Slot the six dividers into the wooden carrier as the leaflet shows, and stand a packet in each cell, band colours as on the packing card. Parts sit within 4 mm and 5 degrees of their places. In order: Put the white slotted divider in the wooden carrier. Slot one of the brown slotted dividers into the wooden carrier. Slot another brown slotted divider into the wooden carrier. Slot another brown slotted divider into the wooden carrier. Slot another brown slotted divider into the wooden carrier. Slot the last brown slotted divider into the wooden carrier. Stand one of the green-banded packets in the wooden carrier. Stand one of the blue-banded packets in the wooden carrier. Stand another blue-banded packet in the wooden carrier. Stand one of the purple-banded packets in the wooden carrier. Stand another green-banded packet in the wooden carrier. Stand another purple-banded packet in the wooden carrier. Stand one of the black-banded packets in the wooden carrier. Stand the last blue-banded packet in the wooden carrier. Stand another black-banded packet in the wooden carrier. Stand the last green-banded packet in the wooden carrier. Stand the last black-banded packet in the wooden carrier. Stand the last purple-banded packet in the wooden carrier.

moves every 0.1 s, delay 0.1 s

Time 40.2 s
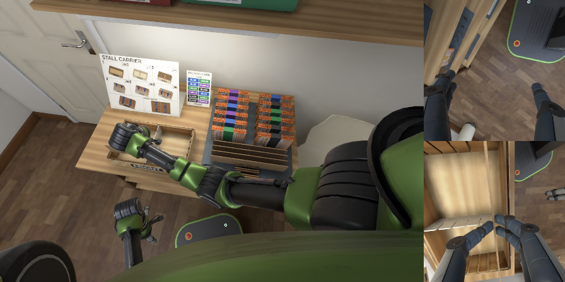C562 R429691338498600492483492402000t500491645i512507646m488507647e504640284 L429729266494598516534517408126t500575645i512426647m488426647e456647196 E485562

hold
hold
hold
hold
R501505500
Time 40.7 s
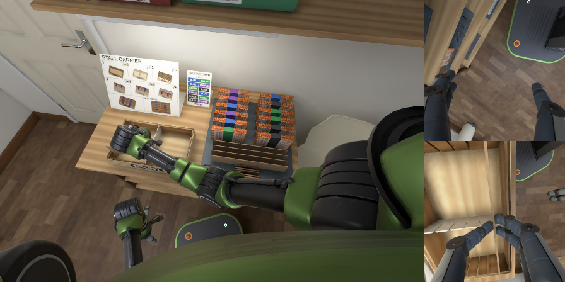C562 R429693338498600492483492402000t500491645i512507646m488507647e504640284 L429729266494598516534517408126t500575645i512426647m488426647e456647196 E485562

R501512500t500507497m500492496
R501518500
R501520499
R501522499
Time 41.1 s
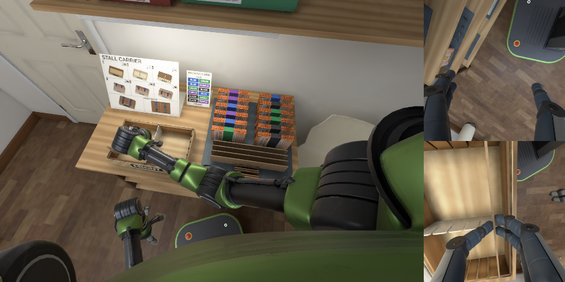C562 R429696338498600492483492402000t500491645i512507646m488507646e504640284 L429729266494598516534517408126t500575645i512426647m488426647e456647196 E485562

R501522499
R501522499
R501520499
R501514499
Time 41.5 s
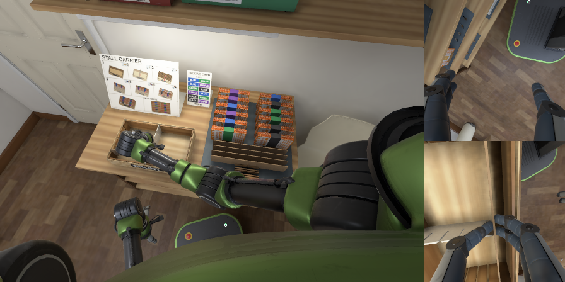C562 R429704338498600492483492402000t500491645i512507646m488507646e503640284 L429729266494598516534517408126t500575645i512426647m488426647e456647196 E485562

hold
hold
hold
hold
Rt500503499i500496499m500496499
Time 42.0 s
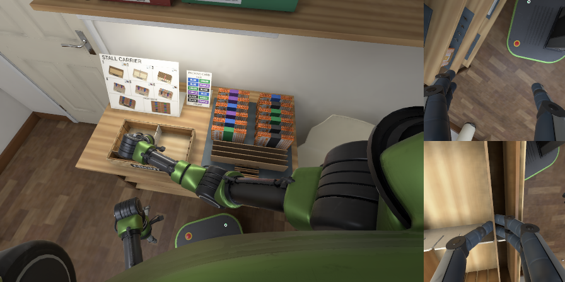C562 R429707338498600492483492402000t500491645i512507647m488507646e503639284 L429730266494598516534517408126t500575645i512426647m488426647e456647196 E485562

R502499500t500501500i500500501m500499500
Rt500498500i500502500m500502500
R502498499t500497500i500503500m500503500
R501493499t500496499i500504499m500504499
R501487499t500494500i500506500m500506500
R502477499t500496500
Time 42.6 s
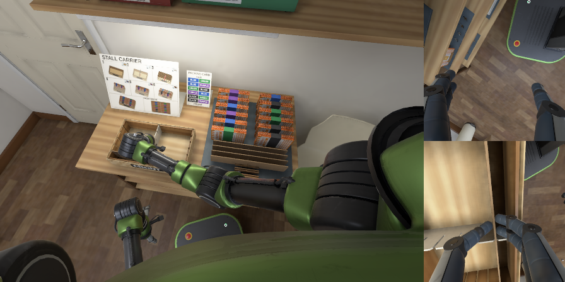C562 R429706338498600492483492402006t500488645i512510646m488510646e503639284 L429729266494598516534517408126t500575645i512426647m488426647e456647196 E485562

R506470499
R519471499
R534477498m500501500
R549487497501500499500
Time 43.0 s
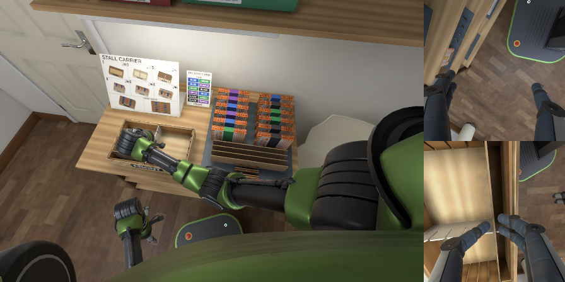C562 R432698337498600492483492402013t500484645i512514647m488514646e505641283 L430730266494598516534517408126t500575645i512426647m488426647e456647196 E485562

R559493496
R566497495
R570499495501500499500
R571499495
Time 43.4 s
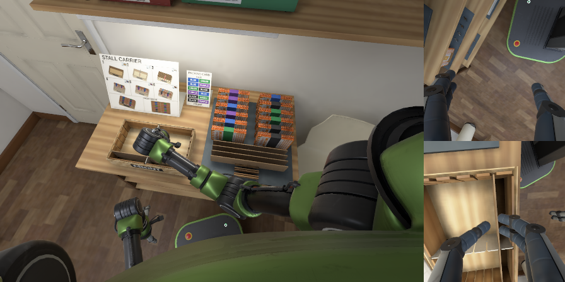C562 R447695337498600493483493402013t500484645i512515647m488515646e519648278 L429729266494598516534517408126t500575645i512426647m488426647e456647196 E485562

R572500495502500499500
R572499495
R572500495
R572499495501500500500
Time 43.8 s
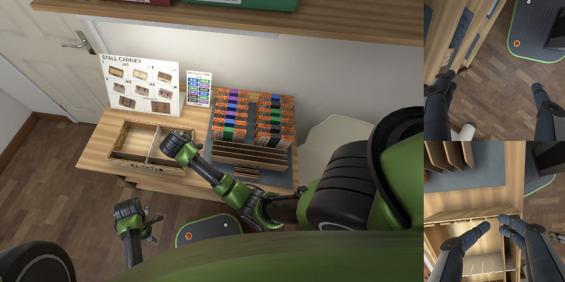C562 R473695335499600495483495402013t500484645i512515647m488515646e536654270 L429729266494598516534517408126t500575645i512426647m488426647e456647196 E485562

R573500495502500499500
R573500495
R572500495
R572499495501500499500
